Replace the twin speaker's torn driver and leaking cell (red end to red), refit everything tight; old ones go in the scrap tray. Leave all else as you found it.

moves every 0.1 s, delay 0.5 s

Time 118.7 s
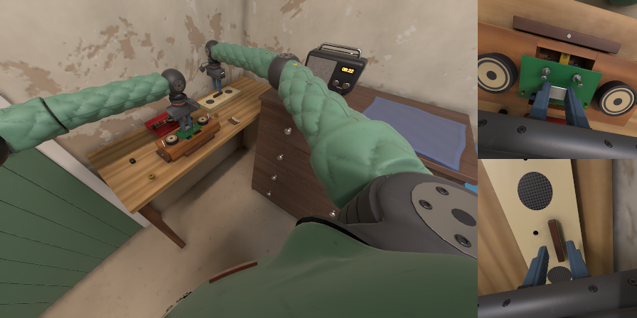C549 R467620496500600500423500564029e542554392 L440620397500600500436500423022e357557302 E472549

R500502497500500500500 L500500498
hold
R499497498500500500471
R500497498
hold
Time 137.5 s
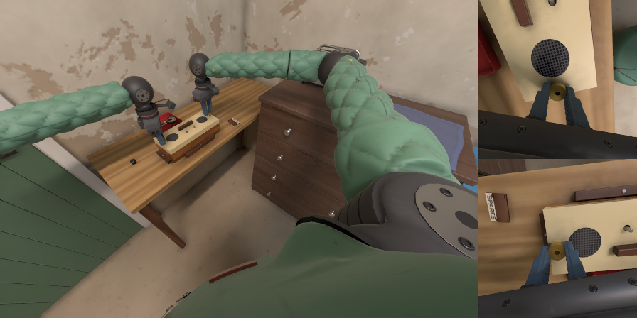C549 R462614422500600500446500416023e585549389 L420616372500600500540500408023e335557278 E472549

R499493499
R498494499
R498499499
R499503499
R500505499e491503502
R500505499
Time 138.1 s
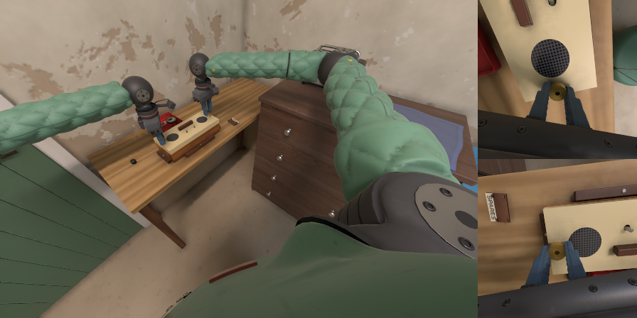C549 R462614422500600500446500416023e584549389 L420616372500600500540500408023e335557279 E472549

hold
hold
hold
R500498498500523500500 L500499499500523500500e502500503
R500498498500547500500 L500499499500547500500
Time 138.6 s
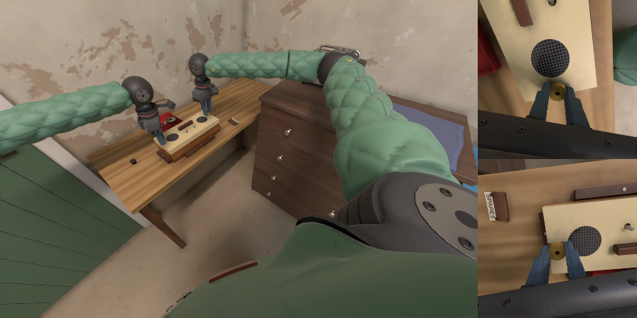C549 R462614422500600500446500416023e584549389 L420616372500600500540500408023e335557278 E472549

R500498498500557500500 L500499499500557500500
R499498498500558500500e493502502 L500499499500558500500e502501503
R499498498500557500500 L500499499500557500500
R499498498500557500500 L500499499500557500500e502500503
R499499498500558500500 L500499499500559500500
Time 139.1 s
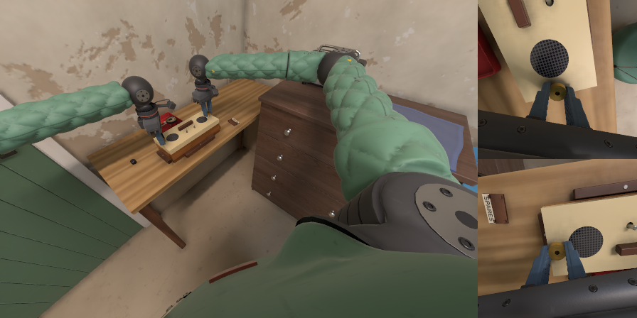C549 R462615422500600500437500422023e584549389 L420616372500600500529500404023e335556278 E472549

R499498498500557500500e492503502 L500499499500558500500
R499498498500559500500 L500499498500559500500
R499498498500557501500 L500499498500557500500e502500503
R499499498500557501500e494504502 L500499498499557500500
R499498498500559500500 L500499499499559500500
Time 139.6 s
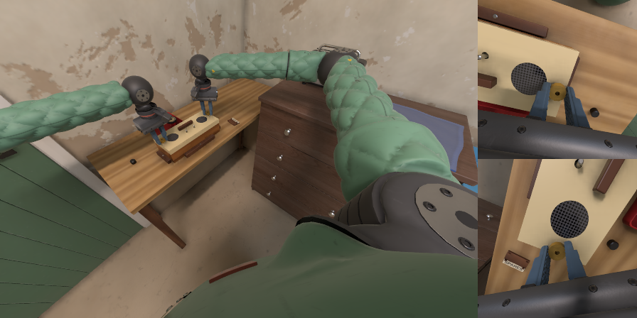C549 R462615422500600500401500515023e584549389 L420615372500600500432500427023e335555278 E472549

R498497498500558500500 L499499499500558500500
R498497498500558500500e492501502 L499499498500558500500e502505503
R499497498500558500500 L499499499500558500500e502501503
R499497499500557500500 L499499499500557500500
R499497499500558500500 L499499499500558500500
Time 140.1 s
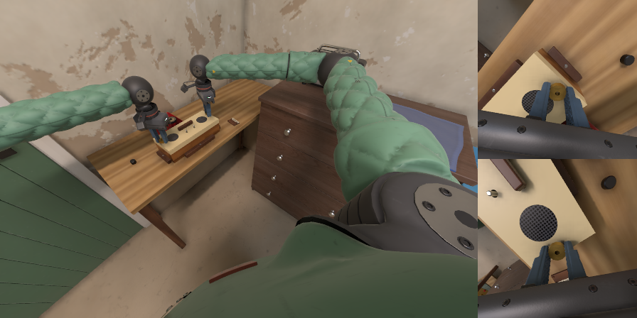C549 R462616422499600500463500593023e585550389 L420616372500600500402500522023e335554279 E472549

R499497499500559500500 L500499499500559500500e502501503
R499497499500559500500 L499499499500558500500
R500497499500558500500 L499499499500558500500
R500497500500558500500e492502502 L499499499500558500500e502501503
R500497500500557500500 L499499499500557500500
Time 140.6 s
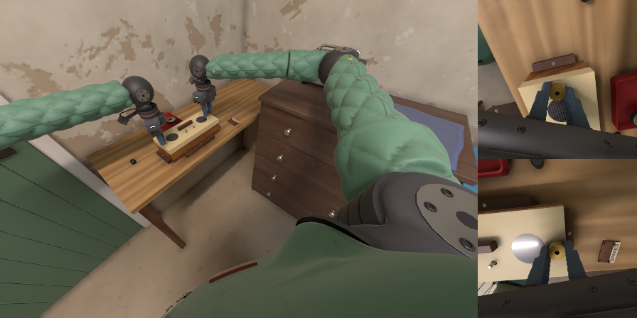C549 R462616422500600500561500579023e584549389 L420616372500600500469500595023e335553279 E472549

R500497500500559500500 L500499499500559500500
R500497499500559500500e491502502 L500499500500559500500e502502503
R501497499500559500500 L500499500500559500500
R501497499500555500500 L500499500500555500500
R500497499500544500500 L500499499500543500500e502501503
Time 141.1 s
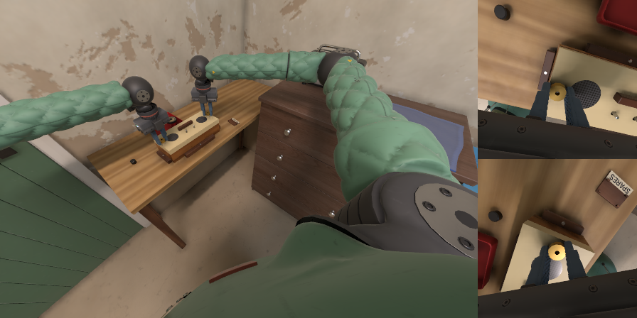C549 R462616422500600500599500486023e584549389 L420616372500600500567500574023e335552279 E472549

R500497499500528500510 L500499499500528500510
R500497499500515500500 L500499499500515500500
hold
hold
hold
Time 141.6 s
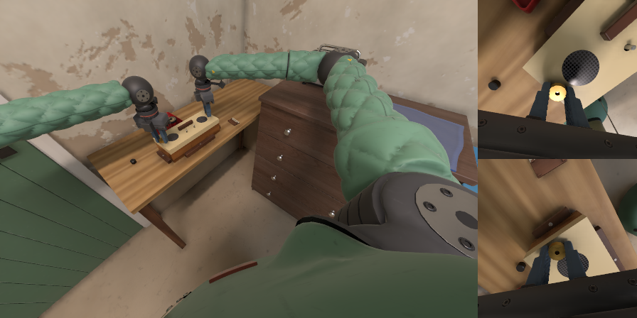C549 R462616422500600500537500407023e584549389 L420616372500600500598500478023e335552279 E472549

hold
hold
hold
L500498498
hold
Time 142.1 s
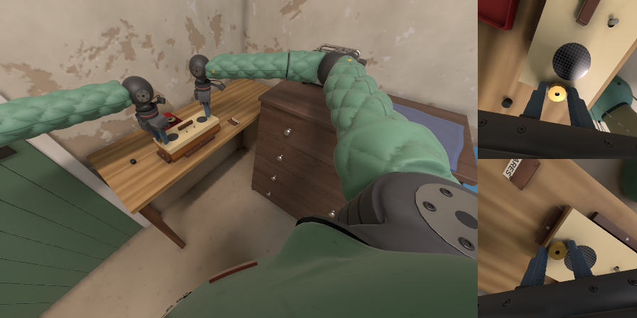C549 R462615422500600500511500401033e584549389 L420616372500600500589500454033e335551279 E472549

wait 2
R499498498500478500500e491501502 L499498498500478500500
R499498498500455500500 L499498498500455500500
R500498499500445500500 L500499499500445500500
R500499499500445500500e494502502 L500499499500445500500e503504505
R500499499500443500500 L500498499500444500500
R500498498500444500500 L500497499501444500500
R500499498500444500500 L500499498500443500500e503506504
R499498499501445500500 L499498499500445500500
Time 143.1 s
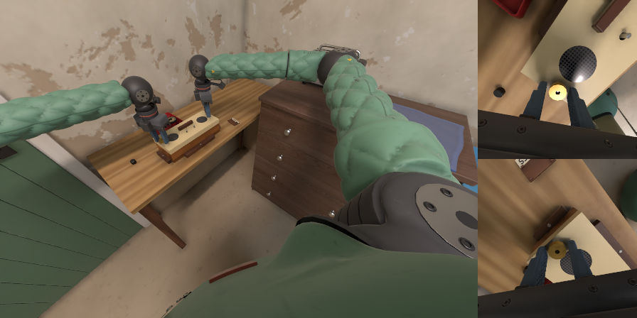C549 R462615422500600500542500409033e584549389 L420616372500600500599500484033e335551278 E472549

R499498499501444500500e492503502 L499498499500445501500
R500498499500443500500 L500499498500443501500
R500498499500445500500 L500499498500445500500e503505504
R500499498500444500500e494503501 L500500499500444500500
R499498498500445500500 L499498499500445500500
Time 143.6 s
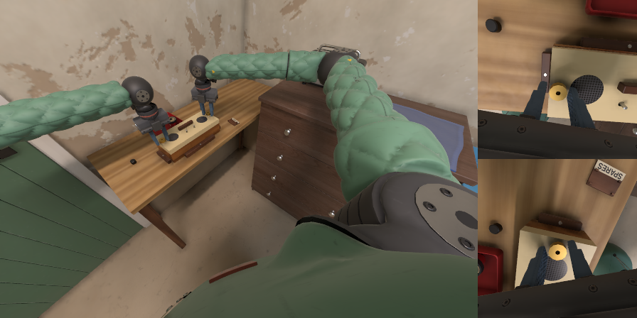C549 R462616422500600500599500486033e584549389 L420616372500600500567500575033e335552278 E472549

R499497499500444500500 L500497499501444500500
R500499499500444500500e494502502 L500499498501444500500e503506504
R500498499500444500500 L500499498500444500500
R500497499500444500500 L500499499500444500500e503504504
R500499498500445500500 L500499499500445500500
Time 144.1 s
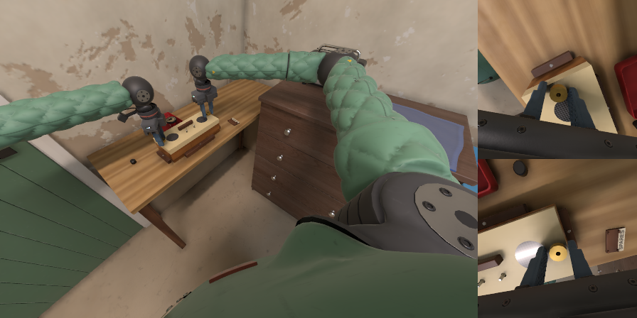C549 R462616422500600500564500577033e584549389 L420616372499600499473500596033e335553279 E472549

R500498498500444500500 L500499499500444500500
R500499498500443500500 L499499498500443500500e502507502
R499498499500443500500 L499498499501443500500
R499498499500444500500 L500497499501444500500e502502503
R500499498500445500500e491505502 L500500498500445500500
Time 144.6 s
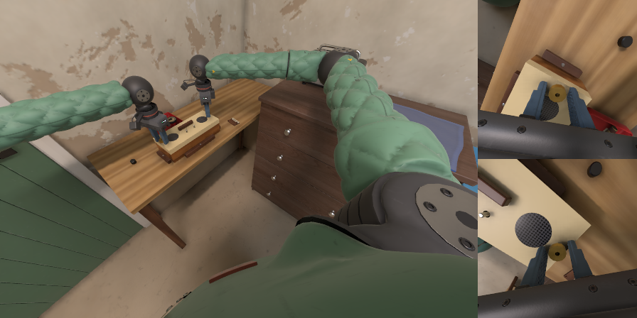C549 R462616422500600500469500595033e584549389 L420616372499600499404500528033e335554279 E472549

R500498499500444500500 L500498499500444500500
R500495499500444500500 L500497499500444500500
R500500498500444500500 L500500498500443500500
R499498499500451500500e492502501 L499499499501451500500e501507501
R500498499500466500467 L499498499501466500467
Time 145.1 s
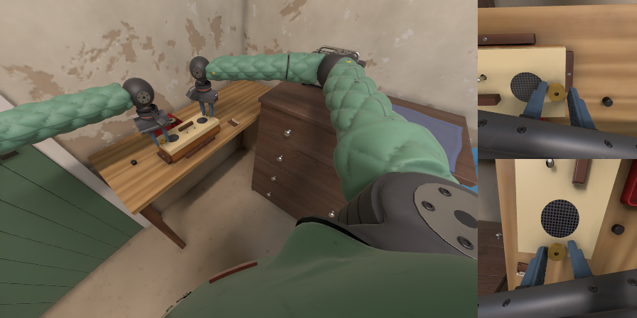C549 R462616422500600500403500525033e584550389 L420616372500600500425500434033e335556278 E472549

R500498498500480500500 L500498498500480500500
R500498498500492500500 L501498498500492500500
hold
hold
R500499498501514500500 L500499499500515500500
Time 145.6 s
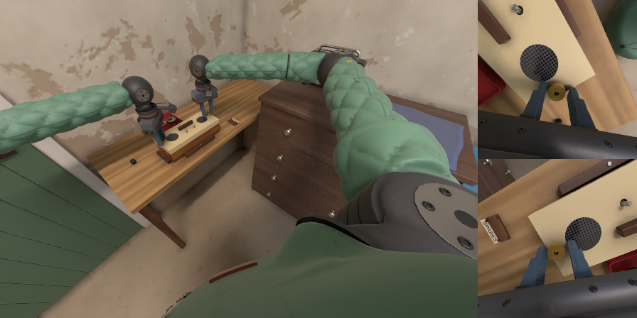C549 R462616422500600499425500434033e584550389 L420616372500600500512500401033e335556278 E472549

R500499498500536500500 L500499499500537500500e503502504
R500499498500551500500 L500499498500552500500
R499499498500556499500e491502502 L501499498500556500500e502500503
R499499498500557500500 L500499498500556500500
R499499498500557500500 L500499498500556500500e503501504
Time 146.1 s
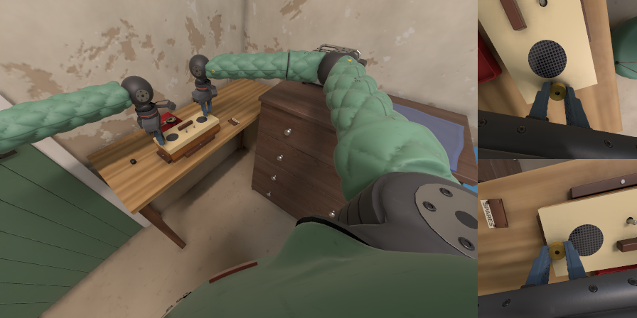C549 R462615422500600499438499421023e584549389 L420615372500600500531500405023e335557278 E472549

R499499498500557500500 L500499498499557500500
R499499498500557500500 L500499498499557500500e503501504
R499499498500557500500 L500499498500557500500
R499499499500557500500 L500499498500556500500e502499503
R499499499500556500500 L500499498500556500500
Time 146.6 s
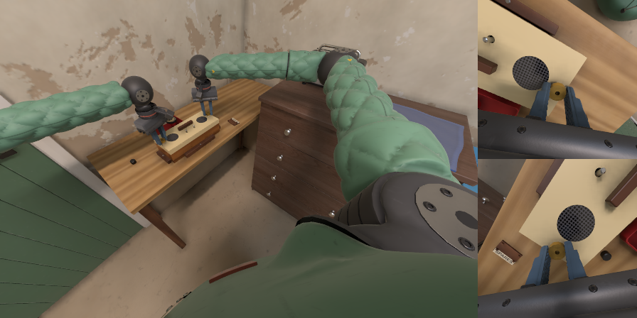C549 R462616422500600500400500492023e584549389 L420616372500600500450500413023e335555278 E472549

R499499499500556500500e493502502 L500499498500556500500
R499499499500557500500 L500499498500557500500
R499499499500556500500 L499499498500556500500e502500503
R499499499500556500500e493504502 L499499498500555500500
R499499499500557500500 L499499499500556501500
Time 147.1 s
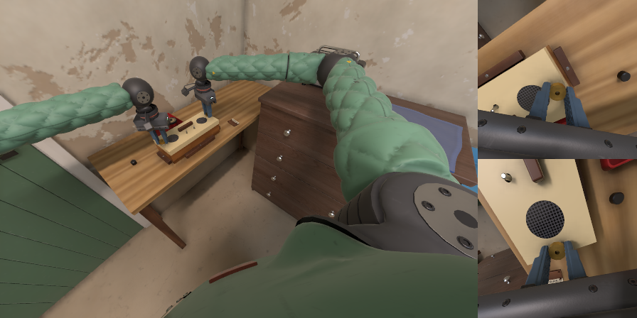C549 R462617422500600500441500581023e584550389 L420617372500600500400500497023e335555278 E472549

R499499499501556500500 L499499499500555501500
R499499500501556500500e493502502 L499499499500555500500
R499499500500557500500 L499499499500557500500
R500499500500556500500 L499499499500557500500e502501503
R500499499500556500500e493503502 L499499499500556500500
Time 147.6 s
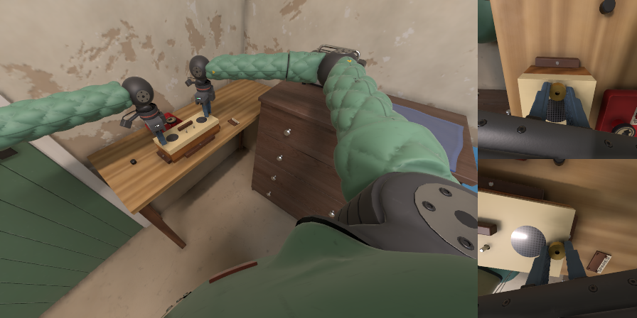C549 R462616422500600500537500593023e584550389 L420616372500600500445500583023e335553278 E472549

R500499500500556500500 L499499499500556500500
R500499499500556500500 L499499499500556500500
R500499499500557499500 L499499499500556500500e502501503
R501499499500557499500e492501502 L500499499500557500500e502501503
R501499499500556500500 L500499499500556500500
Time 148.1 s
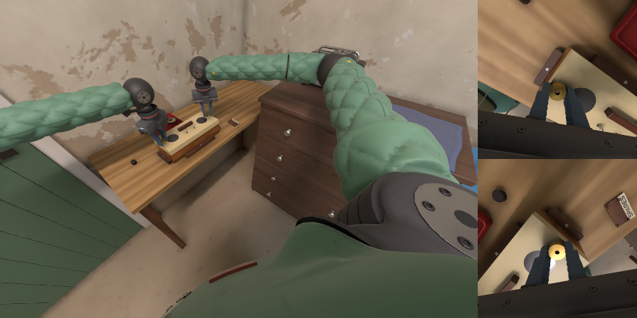C549 R462616422500600500598500518023e584550389 L420616372500600500541500591023e335553279 E472549

R501498499500552500500 L500499499500552500500
R501498499500540499500 L500499499500540500500e502502503
R500499499500525499510 L500499499500525500510
R500498499500513500500 L500499499500512500500
hold
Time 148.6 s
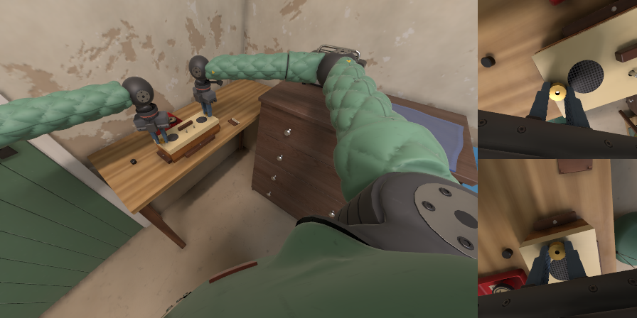C549 R462616422500600500567500426023e584550389 L420616372500600500599500514023e335552279 E472549

hold
hold
hold
hold
R500499499500477500500e491501502 L500498499501478500500
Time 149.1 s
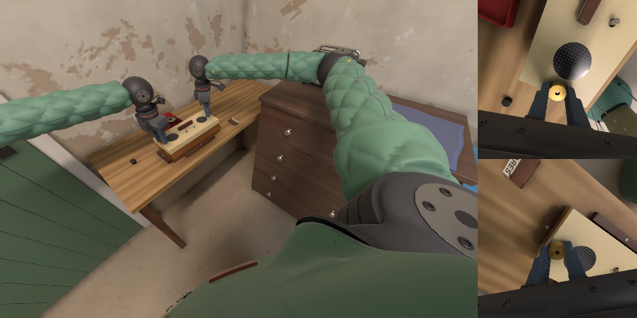C549 R462616422500600500512500401029e584550389 L420616372500600500589500454033e335551279 E472549

R500499499500455500500 L500498499501456500500
R500498498500446500500 L500499499500446500500e502505503
R500498498501445500500 L500499498500445500500
R500498499501443500500e493502502 L500498499500443500500e502505503
R500498499500444500500 L500498499500444500500
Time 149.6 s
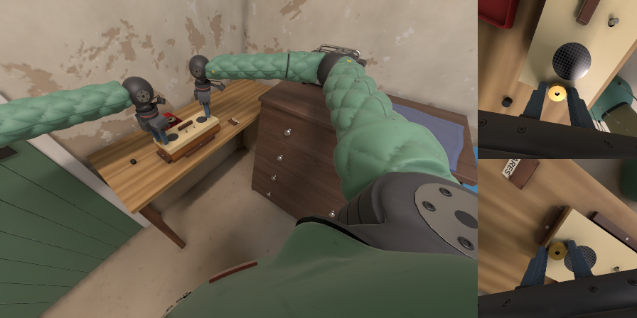C549 R462616422500600500515500401033e584550389 L420616372500600500590500457033e335551279 E472549

R499498499500444500500 L499499499500444500500e502503503
R499499499500443500500e492504502 L499499499500443500500
R500498499500444500500 L499498499500444500500
R500497498500445500500 L500498498500444500500
R500499498500445500500 L500499498500445500500
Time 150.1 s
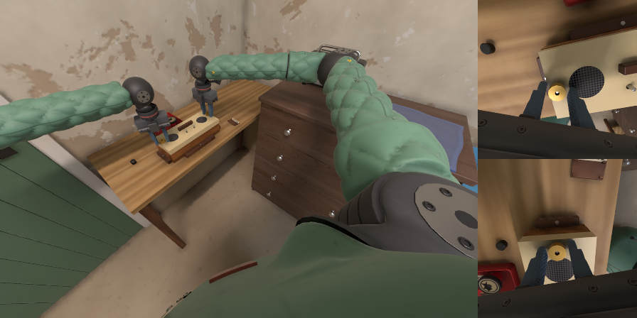C549 R462616422500600500590500457033e584550389 L420616372500600500586500550033e335552278 E472549

R499499499500444500500e493501502 L500498499500444500500e502505503
R500499499500444500500 L500499499500445501500
R500498498500443500500 L500499498500443501500
R500498498500443500500 L500499498500443500500e503506504
R499498499500444501500e492503502 L499499499501444500500
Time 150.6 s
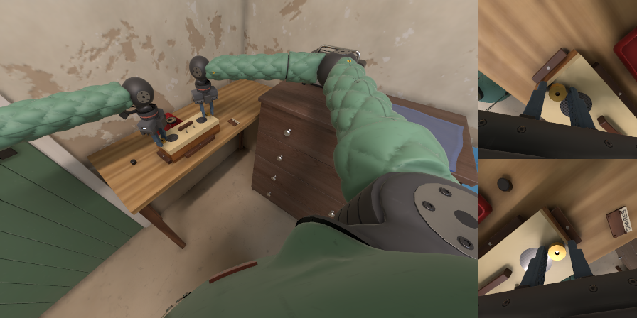C549 R462616422500600500584500554033e584550389 L420616372500600500502500600033e335553279 E472549

R499498499500444500500 L499499499500444500500
R500496499500444500500 L500497499500443500500
R500500498500445500500 L500500498500445500500
R500498499500443500500e493501503 L500499499501444500500e502506503
R500499498500444500500 L500498499501444500500
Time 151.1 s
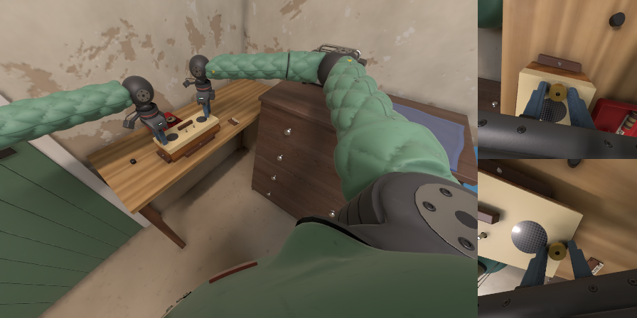C549 R462615422500600500499500600033e584549389 L420615372500600499417500556033e335553279 E472549

R500498498500445500500 L500498499500444500500
R500498498500444500500 L500499498500444500500e503506504
R499498499500443500500e492503502 L500499499500444500500
R500498499500444500500 L500498499501444500500
R500497499500444500500 L500497499501444500500
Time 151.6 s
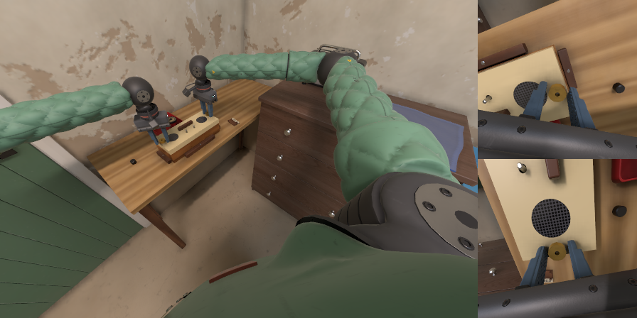C549 R462616422500600500415500552033e584549389 L420616372500600500409500459033e335555278 E472549

R500500498500453500500 L500500498500453500500
R499498499500466500467e492502502 L499498499500466500467
R500498499500480500500 L500499498500480500500
L500499498500491500500
L500499498
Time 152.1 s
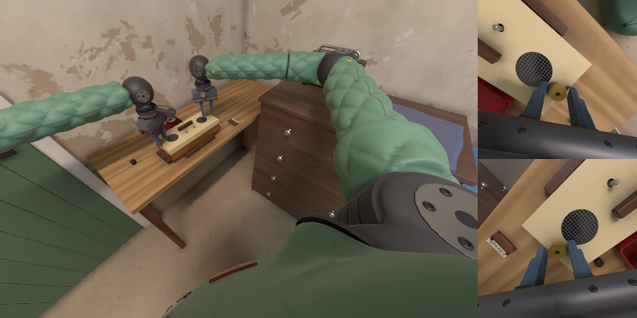C549 R462616422500600500411500455033e584550389 L420616372500600500486500401033e335555278 E472549

hold
R500499498500514500500 L500499498500515500500
R500499498500536500500 L500499498500536500500e502501503
R500499498500551499500e493503502 L500499498500551500500
R500499498500555500500 L500499498500556500500
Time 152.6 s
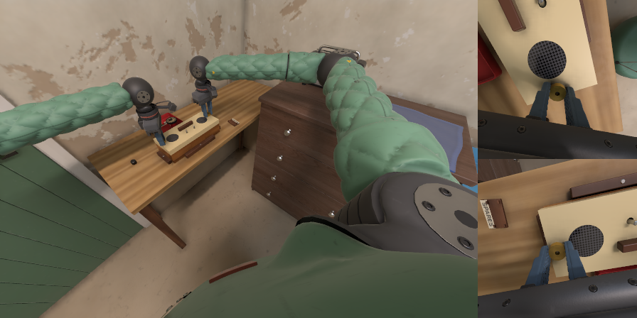C549 R462617422500600499438500422023e584550389 L420617372500600500530500405023e335557278 E472549

R499499498500556500500 L500499498500556500500
R500499499500557500500e492502502 L500499498500557500500e503503504
R499499499500557500500 L500499498500557500500
R499499499500556500500 L500499498500557500500e502500503
R499499499500555500500 L500499498499556500500
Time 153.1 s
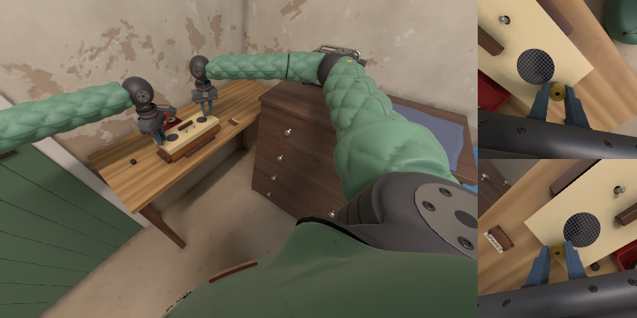C549 R462616422500600499407500464023e584550389 L420616372500600500478500402023e335556278 E472549

R500499499500555500500 L500499498499556500500e502500503
R500499499500556500500 L500499498500556500500
R499499499500557500500 L500499498500557500500
R499499499500556500500e492502502 L500499498500556500500e502501503
R499499499500557500500 L500499498500557500500
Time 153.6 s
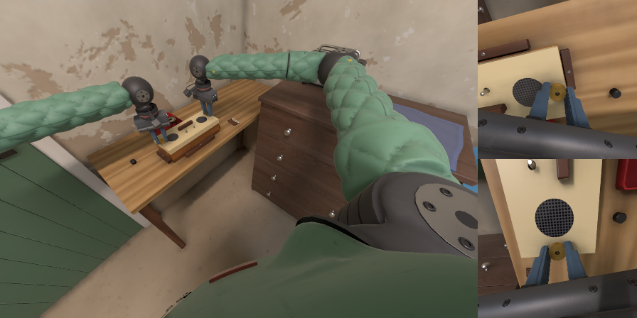C549 R462616422499600500420500560023e584549389 L420616372500600500406500467023e335555278 E472549

R499499499500557500500 L500499498500557500500
R499499499500556500500 L500499498500556500500e503501504
R499499499500556500500 L500499498500557500500
R499499499500556500500e492503502 L500499498500557500500
R499499499500557500500 L500499498500557500500
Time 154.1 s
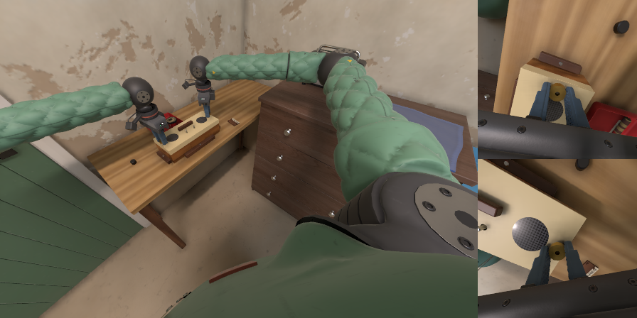C549 R462616422499600500508500600023e584550389 L420616372500600500422500562023e335554278 E472549

R500499499500557500500e493502502 L500499498500557500500e503501504
R500499499500555500500 L500499498500556500500
R500499499500555500500 L500499498500556500500
R500499499500556500500e492503502 L500499498500556500500e502501503
R500499499500556500500 L500499498500556500500
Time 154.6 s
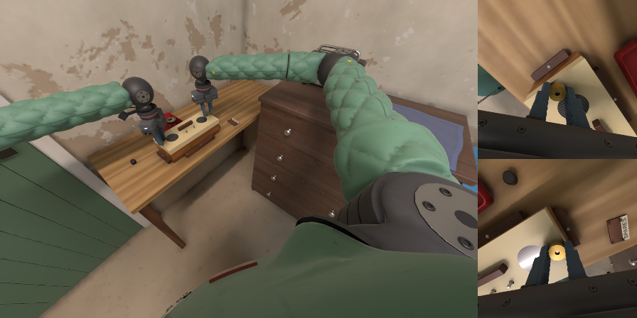C549 R462616422500600500589500546023e584550389 L420616372500600500512500599023e335553278 E472549

R500499499500556500500 L500499498500556500500
R500499499500557500500e492503502 L500499498500557500500e502502503
R500499499500552500500 L500499498500552500500
R500499499500539500500 L500499498500540500500
R500499499500525500510 L500499498500525500510
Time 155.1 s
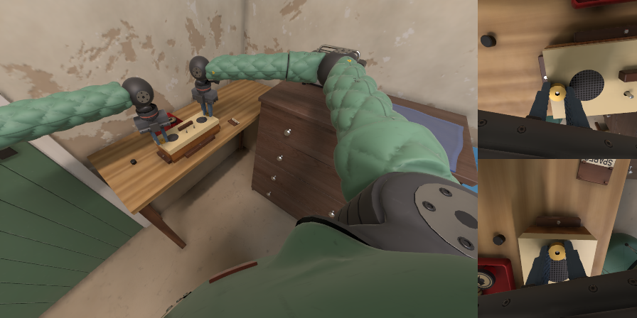C549 R462616422500600500586500450023e584550389 L420616372500600500590500543023e335552278 E472549

R500499499500512500500 L500499498500512500500
R500499499500504500500 L500499499500504500500
hold
hold
R499497498
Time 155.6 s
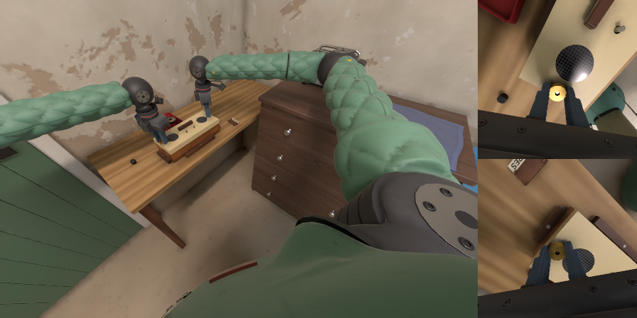C549 R462616422500600500518500402023e584549389 L420616372500600500591500459023e335552278 E472549

hold
hold
hold
R500499499500477500500 L500498499500478500500e502501503
R500499499500455500500 L500498499500455500500
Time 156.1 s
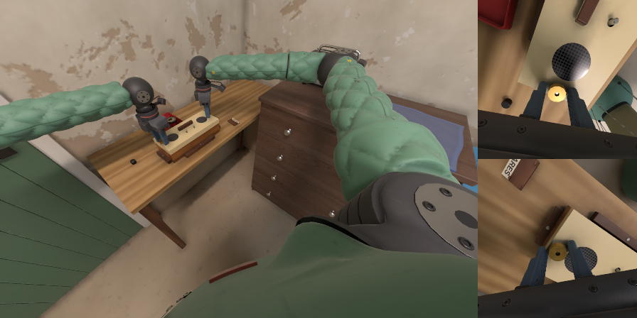C549 R462616422500600500511500401033e584550389 L420616372500600500588500453033e335552278 E472549

R500498499500446500500e492502502 L499498499501445500500
R500498499500445500500 L499499498500445500500
R499498498500445500500 L500499498500445500500e502503503
R500499498500444500500e493504502 L500500498500444500500
R500498499501443500500 L500498499500444501500
R500497499501443500500 L500498499500444500500
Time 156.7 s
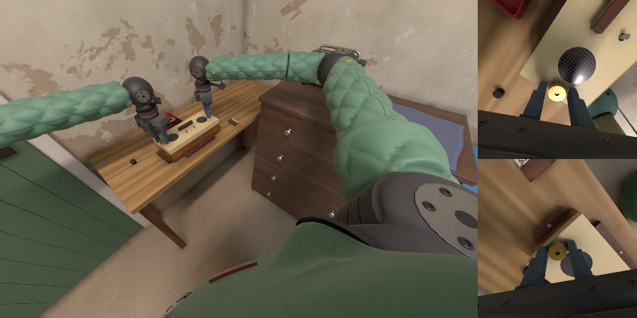C549 R462616422500600500542500409033e584550389 L420616372500600500599500483033e335552279 E472549

R499499498500444500500e493503502 L500499499500444500500
R499498499500445500500 L499499499500444500500
R499498499500444500500 L499498499500444500500e503505504
R500499499500443500500e494504502 L500499498500443500500
R500498499500443500500 L500498498500443500500
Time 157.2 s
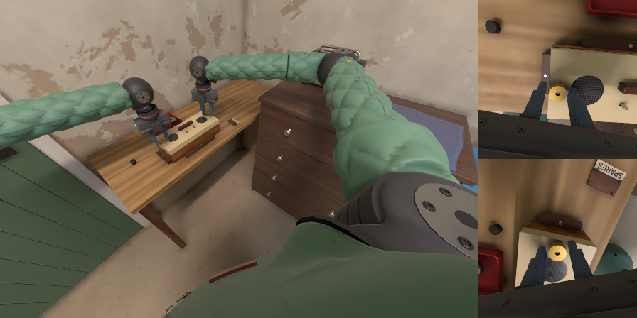C549 R462617422500600500599500486033e584550389 L420617372500600500568500574033e335552278 E472549

R500497498500445500500 L500498498500445500500e504505505
R500499498500444500500 L499500498500444500500
R500498499500445500500e493502502 L500499499500445500500e503505504
R500498499500444500500 L500499499500444500500
R499498498500444500500 L500498499500444500500
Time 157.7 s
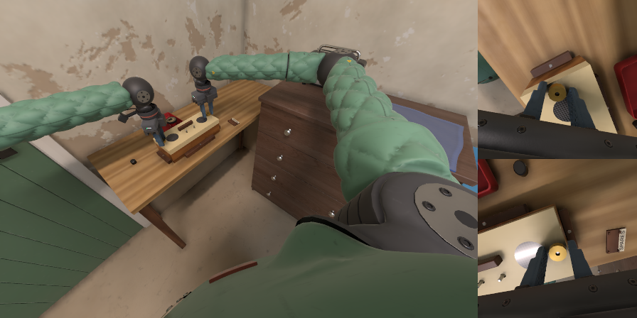C549 R462617422500600500564500577033e584550389 L420616372500600500472500596033e335553278 E472549

R500499498500444500500 L499499498500444500500e503505504
R500498499500445500500e492503502 L500498499500444500500
R500498499500444500500 L500498499500444500500
R499496499500444500500 L500498499501445500500
R500500498500444500500e493504502 L500501498500444500500
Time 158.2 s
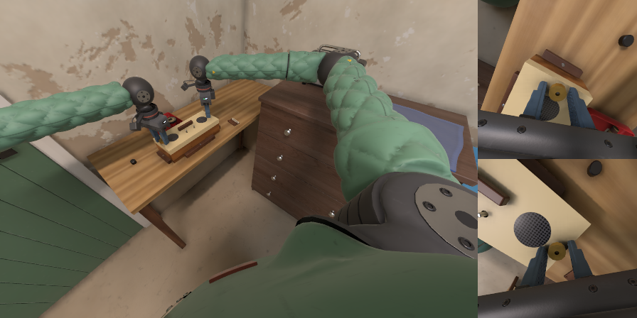C549 R462616422500600500469500595033e584550389 L420616372500600499404500529033e335554279 E472549

R499499499500445500500 L500498499500444500500
R500498499500444500500 L500497499500444500500
R500499498500444500500e492501503 L500499499500445500500e502505503
R500498498500453500500 L499499499500453500500
R500498498500466500467 L499498498501466500467
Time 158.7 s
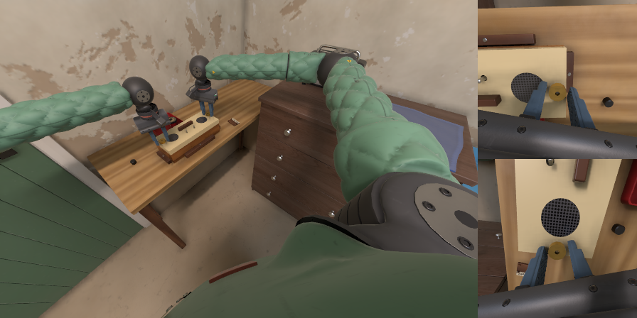C549 R462616422500600500403500524033e584550389 L420617372500600499425500434033e335555278 E472549

R500498499500481500500 L500498498501480500500
R500498499500492500500
hold
L500499499
R499498499500514500500 L500499499500514500500
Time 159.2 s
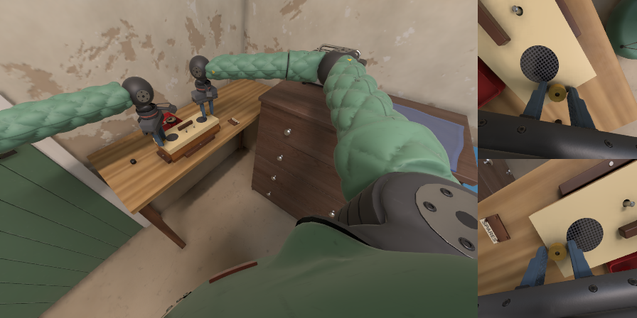C549 R462616422500600500425500434033e584549389 L420616372500600499512499401033e335556278 E472549

R499498499500536500500 L500499499500536500500
R499498499500551500500 L500499499500551500500e502500503
R500498499500555499500 L500499499500555500500
R500498499500557499500e491502502 L500499499500556500500
R499498499500556500500 L500499498500556500500
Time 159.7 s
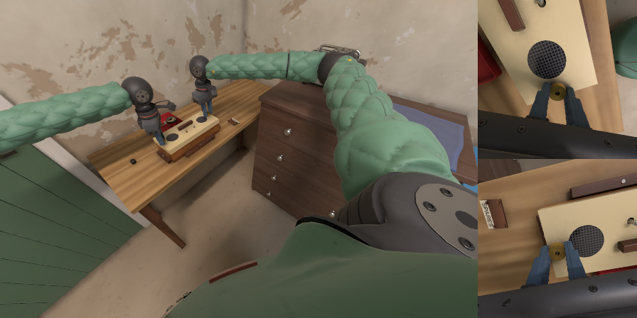C549 R462616422500600499438500422023e584549389 L420616372500600500530500404023e335557278 E472549

R499498499501556500500 L500499498500556500500e502499503
R500498499500556499500 L500499498500556500500
R500498499500555500500e493502502 L500499498500555500500
R500498499500555500500 L500499498500555500500
R500498499500557500500 L500499498500557500500e502500503
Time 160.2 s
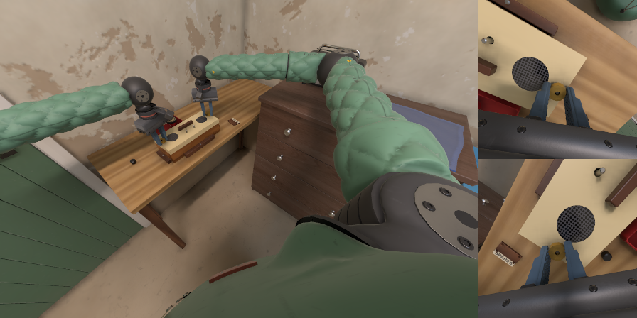C549 R462616422500600499400500493023e584550389 L420616372501600500450500414023e335556278 E472549

R499498499500555500500 L500499498500555500500
R499498499500556499500e492502502 L499499498500556500500
R499498499500556499500 L499499498500556500500
R499498499500556500500 L499499498500556500500e502500503
R500498499500556500500e493503502 L499499498500556500500
